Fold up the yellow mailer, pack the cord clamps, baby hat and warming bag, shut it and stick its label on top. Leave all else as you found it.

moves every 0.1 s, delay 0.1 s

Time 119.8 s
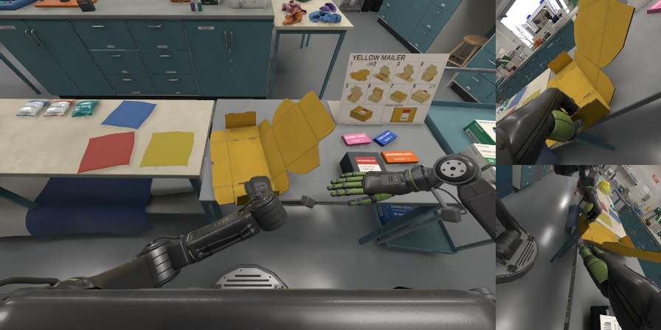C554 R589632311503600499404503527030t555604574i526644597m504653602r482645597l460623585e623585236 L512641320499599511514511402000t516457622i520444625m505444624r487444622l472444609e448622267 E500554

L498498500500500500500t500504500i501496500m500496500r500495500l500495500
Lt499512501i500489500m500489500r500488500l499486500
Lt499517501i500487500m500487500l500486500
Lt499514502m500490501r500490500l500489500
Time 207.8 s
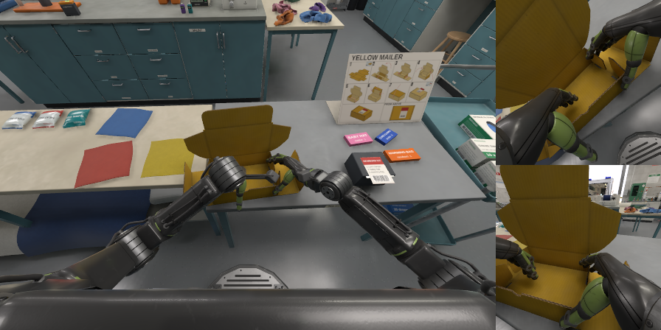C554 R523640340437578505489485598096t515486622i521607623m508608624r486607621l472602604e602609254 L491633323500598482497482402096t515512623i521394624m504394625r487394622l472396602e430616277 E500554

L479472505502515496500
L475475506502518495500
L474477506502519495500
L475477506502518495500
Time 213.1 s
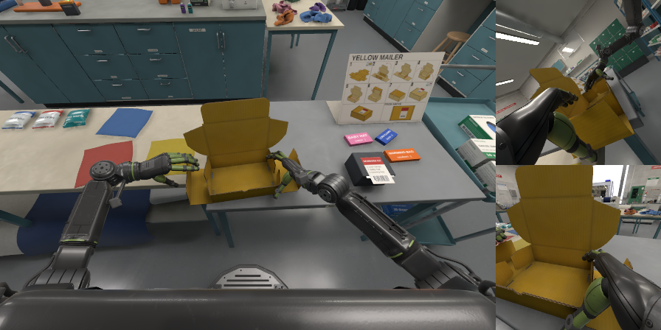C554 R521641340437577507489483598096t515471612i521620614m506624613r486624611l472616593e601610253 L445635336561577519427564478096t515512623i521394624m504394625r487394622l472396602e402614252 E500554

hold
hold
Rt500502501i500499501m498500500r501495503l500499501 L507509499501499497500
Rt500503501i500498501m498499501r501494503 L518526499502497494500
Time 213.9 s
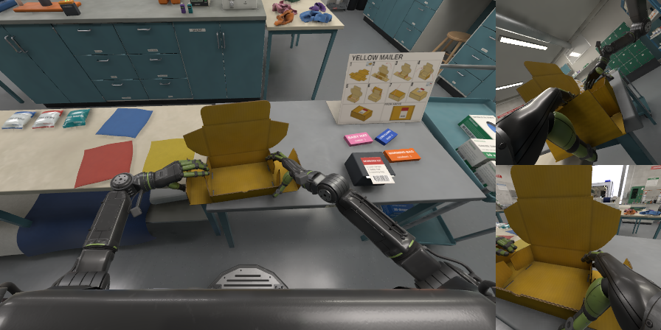C554 R521641340437577507489482598096t515476616i521615618m506620615r486620615l472612596e601610253 L454645337568570523434572477096t515514622i521394624m504394625r487394622l472396602e411619251 E500554

Rt500499499l500499501 L509490500
Ri500501500 L509484500500501500500t500497501
L509483500t500495502
Rt501499499 L510483501500501501500t501494502
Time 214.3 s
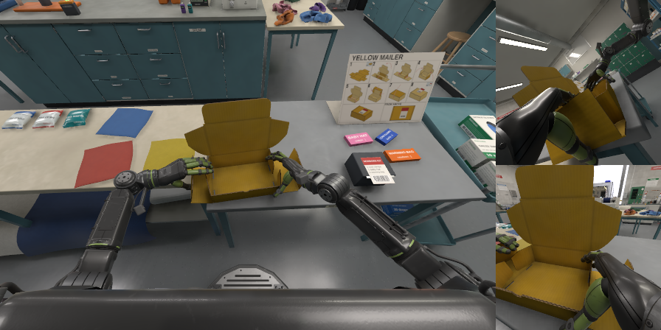C554 R522641340437577507489482598096t514475615i521616618m507622616r486619615l472611597e601610254 L457640338568570523434571478096t514516621i521394624m504394625r487394622l472396602e412619252 E500554

L511485501499502502500t501493502
Rt501498499 L513486502t501493502
L513488502500502501500t501494502
R499501499499500500500 L513489502500502501500
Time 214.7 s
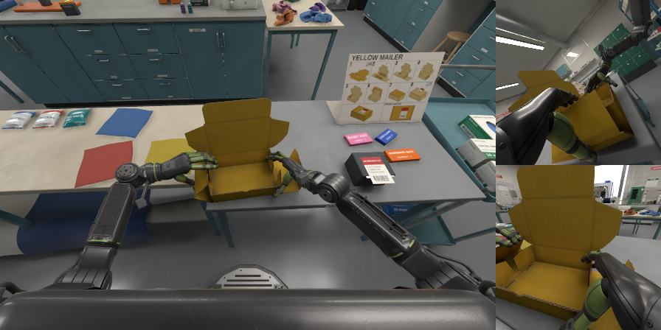C554 R522641340437577507489482598096t514475615i521616618m507621616r486618616l472611597e601610254 L462634339566572520431570479096t515512623i521394624m504394625r487394622l472396602e411618254 E500554

Rm497500500 L513490502500502500500t501496501
Rt500498499 L513491501500502499500
Ri500500499 L509493501
L504496500500501500500t501495501i500502501m500502500r500502500l500501501
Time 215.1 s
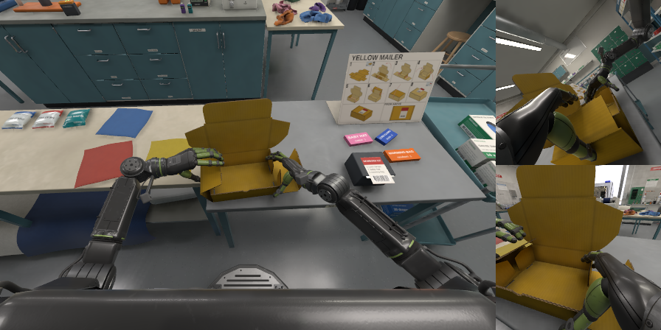C554 R522641340437578507489482598096t515475615i521616618m507621616r486618616l472611597e601610253 L467631340567572518431569481096t515511623i521394624m504394625r487394622l472396602e412618256 E500554

L503499500
L504500500500501500500t501494502i500501500r500500499
L505501500t500496502i500503501m500503500r500503500l500502501
L505501500500501500500t500495502m500502500r500501500l500499500
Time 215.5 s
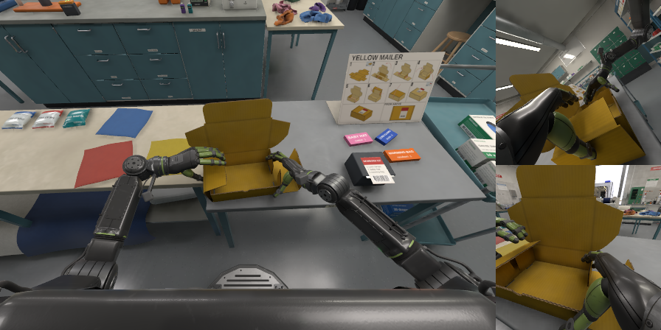C554 R522641340437578507489482598096t515475615i521616617m507621616r486618616l472611597e601610253 L468631340567572517430569482096t515509624i521397625m504397625r487396622l472398603e413618257 E500554

L506501500t500493502i500503501m500501500r500507500l500505502
L506501500501502499500t500490502i500505501m500501501
L504501500
L502500500m500501500
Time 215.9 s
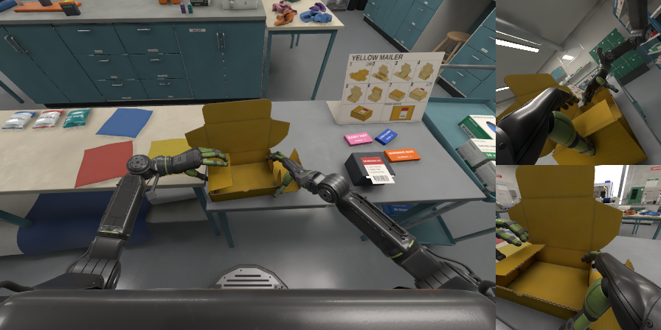C554 R522641340437578507489482598096t515475615i521616617m507621616r486618616l472611597e601610253 L470632340568572516430569484087t515503626i521403626m504398626r487402621l473405607e414618259 E500554

L501499500500500500500
hold
L501499499
L501500499r500501500
L501501500
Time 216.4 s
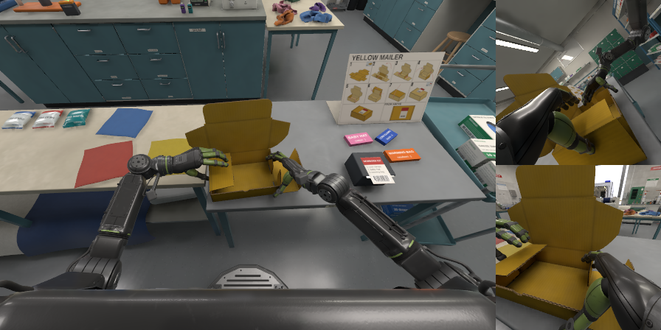C554 R522641340437578507489482598096t515475615i521616617m507621616r486618616l472611597e601610253 L470632340567572516430569484087t515503625i521403626m504399625r487403621l473406607e414618259 E500554

L501502501
L501503501500501500500t500495500
L501504501
L501504501500501499500
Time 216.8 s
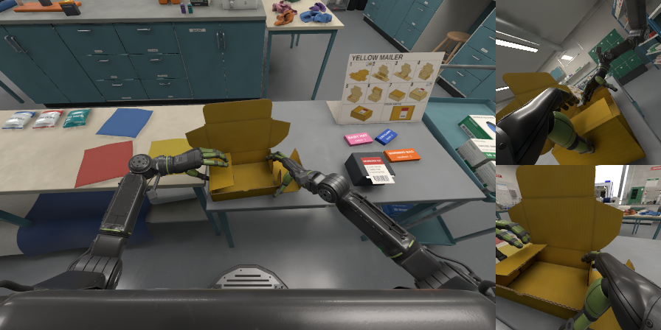C554 R522641340437578507489482598096t515475615i521616617m507621616r486618616l472611597e601610254 L470633341567573515429569484085t516501625i521403626m504399625r487403621l473406607e415618260 E500554

L501504501
L501504501501501499500
L501503501
hold
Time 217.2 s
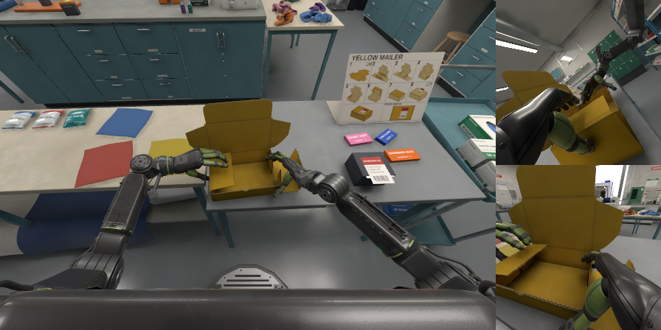C554 R522641340437578507489482598096t515475615i521616617m507621616r486618616l472611597e601610254 L470635341568572515430569485084t516500625i521403626m504399625r487403621l473406607e415618261 E500554

L502501500500500500500
hold
hold
L501500499
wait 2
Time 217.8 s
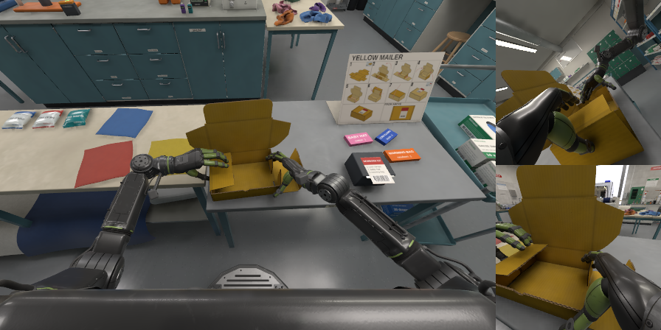C554 R522641340437578507489482598096t515475615i521616617m507621616r485618616l472611597e601610254 L470635342567572515429569485084t515500625i521403626m504399625r487403621l473406607e415618261 E500554

hold
L502501500499500503500
L503503500499500506500
L503503500499500508500t500496501i500502500m500502500r500502500l500498499
L503504500498500508500
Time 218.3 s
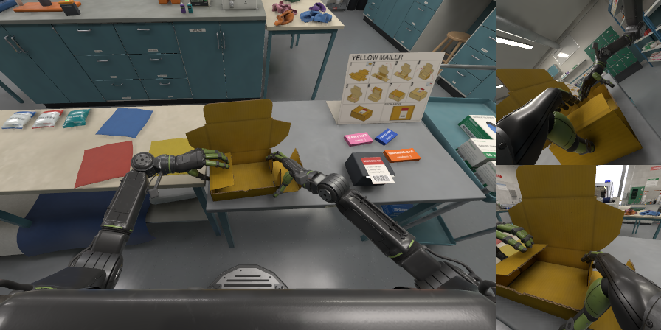C554 R522641340437578507489482598096t515475615i521616617m507621616r486618616l472611597e601610253 L471636342562578513424563484083t515500625i521404627m504399625r488404621l473406607e414617262 E500554

L503503501498500508500
L503504500499500508500t500497500l499498499
L503504500499500509500
L503504500498500511500t500497500
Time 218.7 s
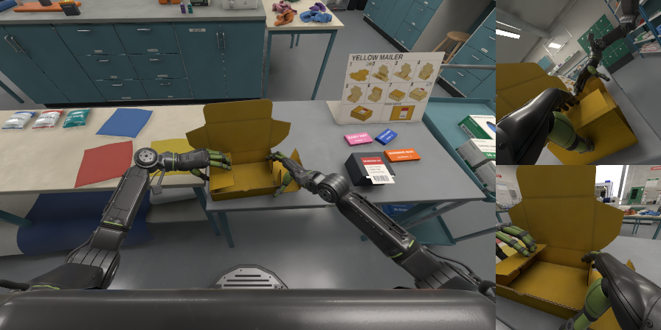C554 R522641340437578507489482598096t515475615i521616617m507621616r485618616l472611597e601610253 L471638342551585511416552483080t515498625i521405626m504401625r488405621l473408608e412616264 E500554

L502503500497500512500t500497500i500501500m500501500r500501500
L501504499498500512500l499497499
L501504499498500510500t500498500m500502500r500501500
Rt500498499i500502499m497502498r502498501l500502498 L501505499498500509500t500497500i500502500r500501500l499498499
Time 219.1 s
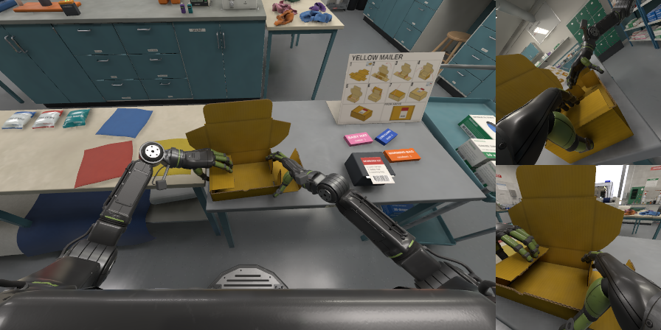C554 R521641340437578507489482598096t515475615i521616617m507621616r485618616l472611597e601610253 L471640342536593508409537481077t515496625i521405626m504402625r488406621l473406607e410614267 E500554

Rt500495497i500507495m497503497r502507494l499509492 L500505499498500509500t500498500
L499506499499500508500t500498500i500502500m500501500r500502500l500501501
L499506499499500507500i500503500m500502500r500502500
Rt501504503i500494505m497496503r502490507l501492507 L500505499499500505500t500498500r500502500l500502501
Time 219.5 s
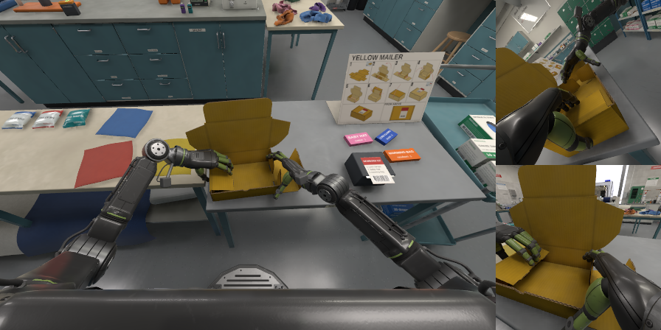C554 R521642340437577507489483598096t514470612i521623612m506625613r486625610l471620590e601610253 L470643342525597506405526480073t515493625i521407626m504403625r488408621l472407608e410612269 E500554

Rt501508505i500491507m498495504 Lm500502500
Rt501509505i500491505m498495503 L500500499500500501500t500498500i500502500r500502500l500501500
Rt500506503 Li500502500m500502500
Rt500502501i500499500r502495502 Lt500498500i500502500r500502500
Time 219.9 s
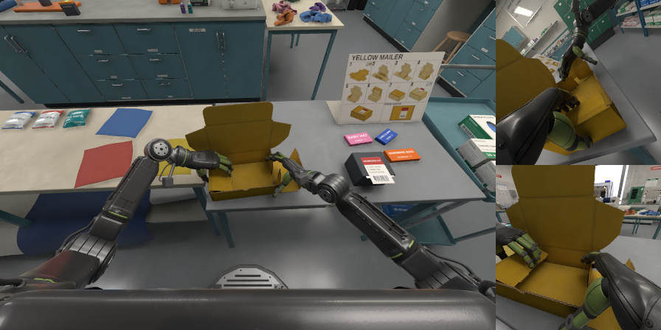C554 R521641340437577507489482598096t515478617i521613619m507619617r485618616l472611598e601610253 L470644342523597505405524480069t515492625i521409626m504405625r488410621l473409608e410612269 E500554

R500499499500500500500 Li500502500m500502500l500501500
Rt500495497i500508495m497504497r502505495l499510491 Lt500498499r500501500l500501501
Rr502507494 Li500502500r500501500
Lt500497500i500503500m500502500r500502500l500502501
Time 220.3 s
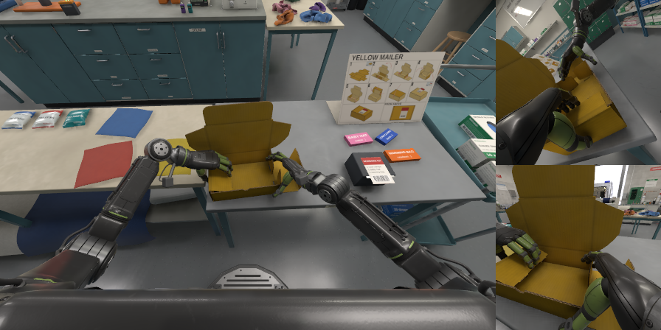C554 R522641340437578507489482598096t515475615i521619615m506622614r485622612l471619591e601611253 L470644342523597505405524480067t515491625i521409626m504407625r488411621l473409609e410612269 E500554

Lt500496500i500505500m500503500r500503500l500503501
Rt500495497i500503498m499501499r502501499 Lm500503500r500503500l500503500
Rm498501500 L500499499500500499500t500496500
Rm498501500r503500499 L499496499501500494500t500495500i500504500m500502500r500502500l500501500
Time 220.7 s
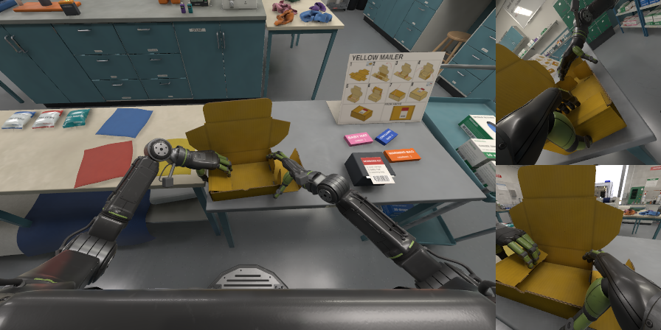C554 R522641340437578507489482598096t515470612i521623613m505624613r486625610l471621589e601610253 L470644342523597505405524480064t515490625i521412626m504410625r488414621l473414609e410612269 E500554

L498492499503500487500i500504500m500502500r500502500
L498490499504500483500t500494500m500502500l500502500
L498490498503500482500t500494499i500503500m500502500r500502500
Rm497499500r503500500 L498490499503500483500t500494499i500503500m500502500r500502500l499502500
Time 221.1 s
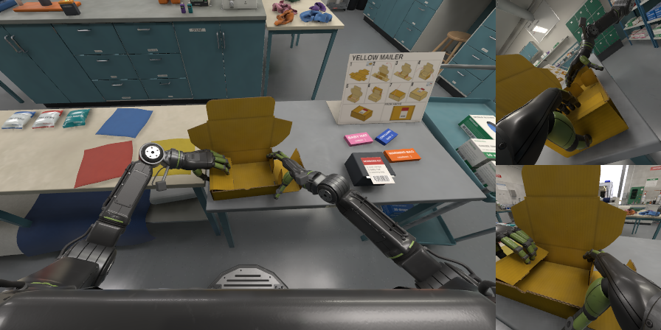C554 R522641340437578507489482598096t515469612i521623612m505625613r486625609l471621589e601610253 L470640342544589509413545482059t516487625i521415626m504412625r488416621l473415609e411615264 E500554

Rr504499501 L498491500504500483500i500504500m500502500r500502500
Rm497498501 L498491499504500482500t500498500i500502500r500501500
L498491499504500483500t499503500i500498500m500499500r500497500l500497500
Rr505498501 L499494499502500489500t499507500i500495500r500494500l500495500
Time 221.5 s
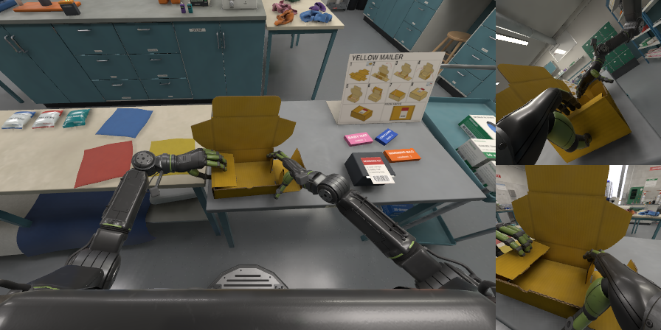C554 R522641340437578508490482598096t515469612i521623612m505626613r486626609l471621589e601611253 L470636342565575514427566484058t516488624i521417626m504414625r488417621l472415610e414617261 E500554

Rm496497501 L501497499501500495500t499506500i500495500m500498500l501497500
Rr506498501 Lt500504500l500498499
hold
Lt500499500l500498499
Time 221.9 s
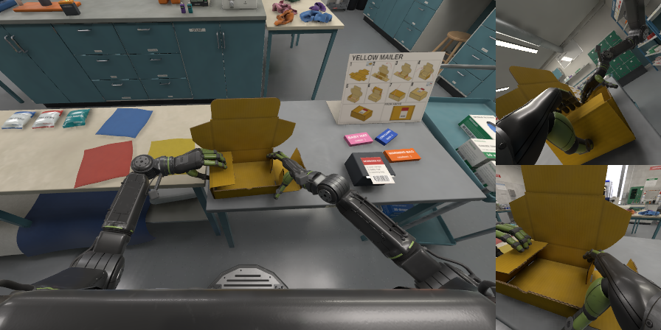C554 R522641340437578507490482598096t515469612i521623612m505625614r486625609l471621589e601611253 L470635342568572515430570485070t515497624i521412626m504412625r488412621l472411609e415618261 E500554

Rt500501501m496497501r507498501 Lt500497500l501500500
L500499500500500501500t500498500i500499500r500504500l500503501
Rm495497500 L502500500499500503500t500490501i500503500m500502500r500505500l500505501
R499499499m495498500 L503501500499500505500i500503500
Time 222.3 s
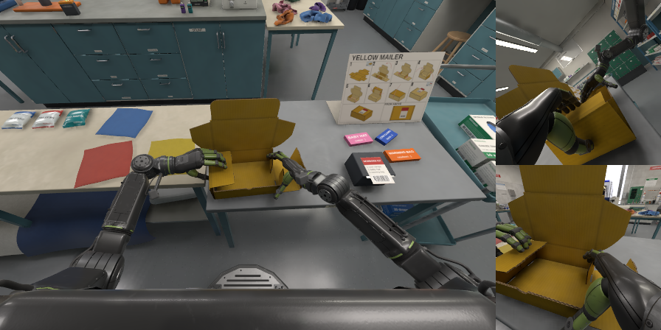C554 R522641340437578507490482598096t515470612i521623612m505624614r486625610l471621589e601611253 L470636342567573514428568484069t516497624i521413626m504412625r488415621l473413609e415618261 E500554

Rr508498501 L504502500499500507500m500502500
L504502500499500507500i500502500m500502500r500501500l500501500
Rt499500500 L504502501499500507500
L504502500498500507500
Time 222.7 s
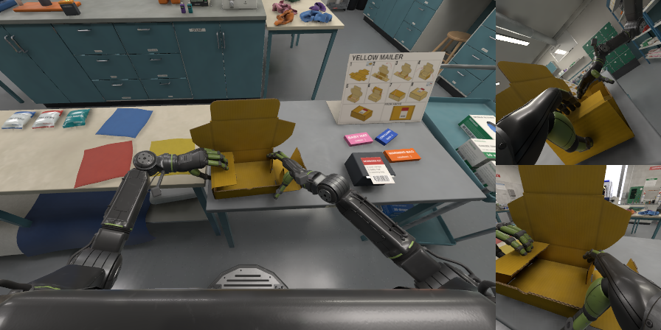C554 R522641340437578507490482598096t515470612i521623612m505624614r486625610l471621589e601611253 L472637342559580513422560483064t516493625i521415626m504414625r488417621l473416610e414617263 E500554

Rt500499500m494498500r509498500 L504502500498500507500t499493500r500501500
L504502500499500507500i500502500l500501500
L503502501499500508500m500501500r500501500
Rr510498501 L502502500498500509500m500502500r500501500
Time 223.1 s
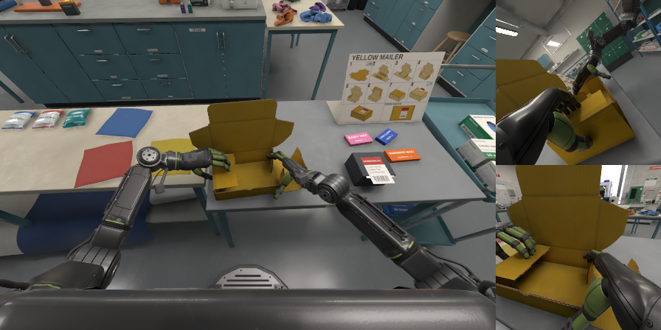C554 R522641340437578507490482598096t515469613i521623612m505624614r486625609l471621589e601611253 L473639343550586511416551482061t515492625i521416626m504415625r488418621l473417610e412615264 E500554

L501502499498500509500t500494500i500502500r500502500l499501500
Rm494499500 L501503499498500509500t501494499m500503500
L501505499498500509500t500494499l500501500
Rr511497501 L501505499498500509500
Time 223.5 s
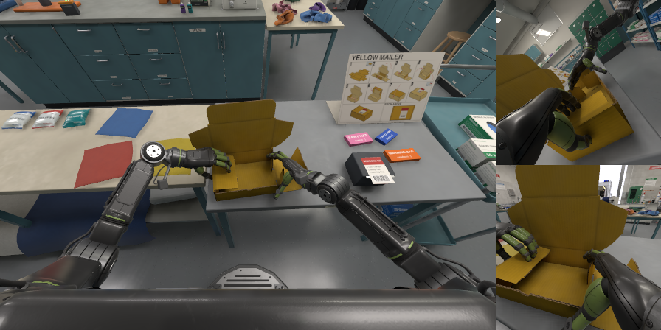C554 R522641340437578507490483598096t515469613i521623612m505624614r486625610l471621589e601611253 L472640343539592508410539481056t515488625i521418626m504417625r488420621l472418610e411614267 E500554

L500506499498500508500
Rm493498499 L500507499498500507500t500497500
Rr511497501 L500508499498499507500
Rm493498500 L499508498498500507500
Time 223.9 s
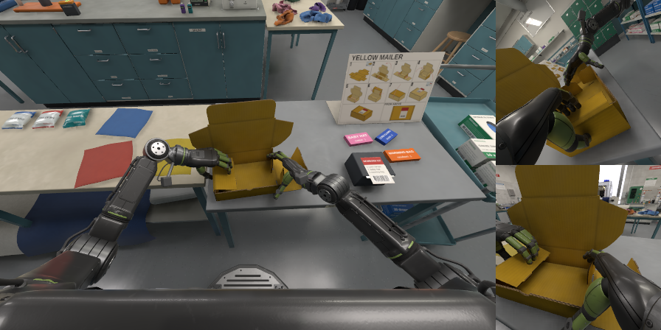C554 R522642340437578507490483598096t515469613i521623612m505624613r486625610l471621589e601611253 L472641343529595506407530480053t515486624i521418626m504417625r488420621l473418610e410612269 E500554

Rr512496501 L499507498499500506500t500494500i500505500m500505500r500503500l500503500
L500504499499500505500r500505500l500505500
L500503499m500504500
Rm492499500 Lt500493499i500504499m500504500r500504500l500504500
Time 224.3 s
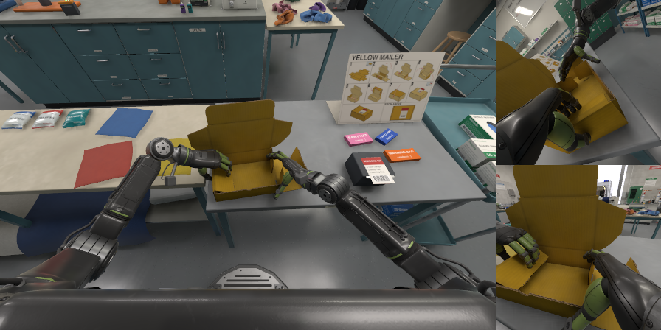C554 R522641340437578507490482598096t515469613i521623612m505624614r487625610l471621589e601611253 L472643343523597505405523479048t515485624i521421626m504421625r488424622l473422610e410612270 E500554

Lr500501500
Lt500493499
Rm492500499r512496500 L500500499500500500500
Lt500492499i500502500r500501500
